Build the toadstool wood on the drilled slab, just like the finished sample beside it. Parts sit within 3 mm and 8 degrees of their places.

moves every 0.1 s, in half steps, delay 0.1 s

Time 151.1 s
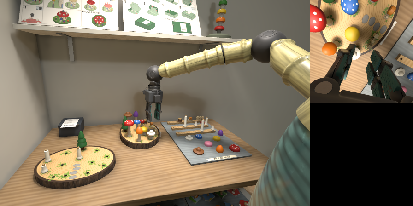C517 R507580460500600500591501542036e612488411

R584498562e554512501
R584498562e552514501
R584500562e550514499
R584500562e546516499
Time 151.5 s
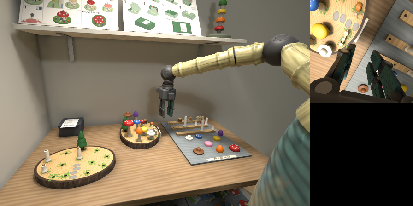C517 R526580474500600499591501542036e624492411

R582498562e542516499
R582500562e538518501
R582502560e536518501
R577506556e530518501
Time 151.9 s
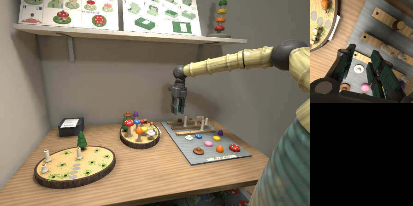C517 R544580488500600499591501542036e633496411

R565508548e522516501
R539516529e512516502
R516522512
R502516502
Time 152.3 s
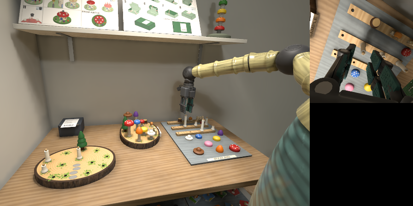C517 R556583497500600499591501542036e636500412

hold
hold
R500498498
hold
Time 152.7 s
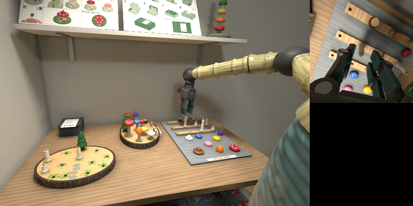C517 R556584497500600500591500542036e636500412

hold
R498500498
hold
R498498498
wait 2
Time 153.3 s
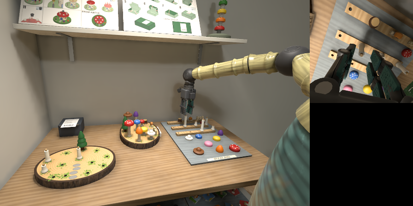C517 R556584497500600500591500542036e636499412

hold
R500516500
R500534500
R500550500
R498556500e500526508
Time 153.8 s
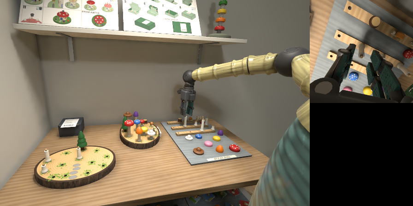C517 R556589497500600500591500542036e635502413

R498558498e500528508
R500552500e500524506
R500538498
R498524498
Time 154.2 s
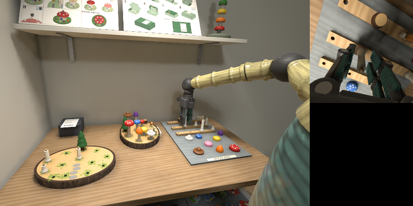C517 R557602497500600499591500542036e635507414

R498510498
hold
hold
R500498500502500500464
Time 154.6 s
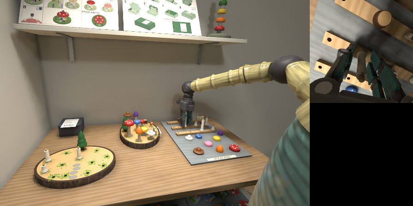C517 R556604497500600500591500542036e635508415

hold
R500500500500500500500
hold
R498496500
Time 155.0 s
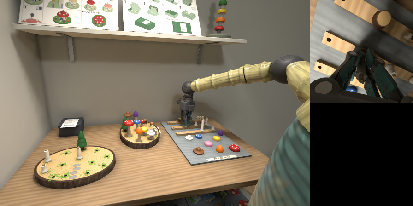C517 R556604497500600500591500542012e635508415

R498482498
R498462498
R496436496e506476492
R490416494e504466488
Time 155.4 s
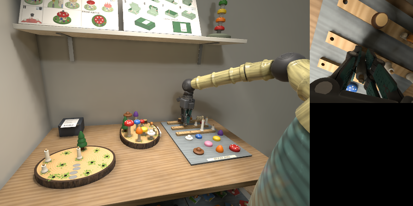C517 R556596497500600500591500542012e636504413

R474410485e494460488
R457410475e484458490
R439424464e472460491
R423442458e460466495
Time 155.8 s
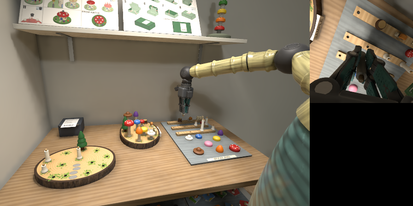C517 R548578492500600500591500542012e633495411

R413462452e454472497
R407478450e450478499
R407488448e448484501
R407492448e446486501
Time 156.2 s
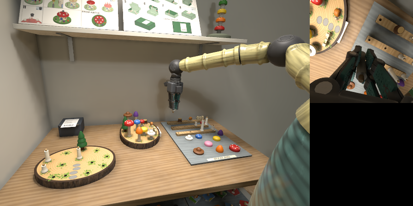C517 R528572481500600500591500542012e622490410

R405494446e442486501
R405494446e438486498
R405494448e436488496
R405494448e436492496
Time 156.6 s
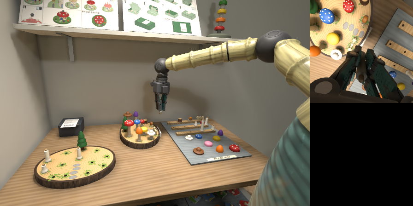C517 R507571470500600500591500542012e608487410

R407494448e434492494
R405494446e432494492
R405494446e430496490
R407494448e428496488
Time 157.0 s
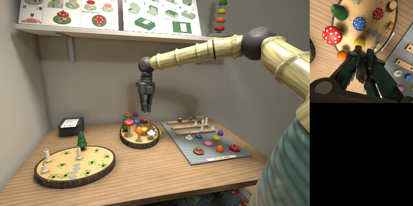C517 R487569458500600500591500542012e593485408

R407494448e426498488
R407494448e424500486
R407494448e424502482
R407494448e422504480
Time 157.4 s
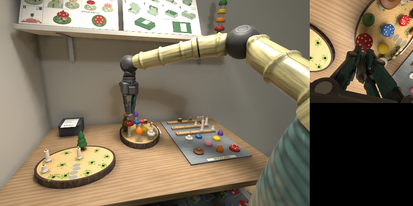C517 R466568447500600500591500542012e576485405

R405494448e421506478
R405494448e421508474
R407496446e421510472
R407494446e419512468
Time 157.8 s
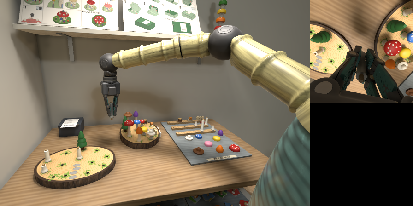C517 R445567435500600500591500542012e558487399

R407494448e419516466
R407496448e417518462
R407500448e415524460
R407510448e415532458
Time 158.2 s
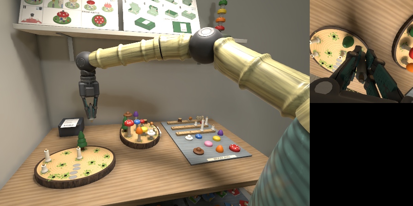C517 R425566423501600500591500542012e539492390

R413530452e419542460
R421550456
R439574464
R457586475
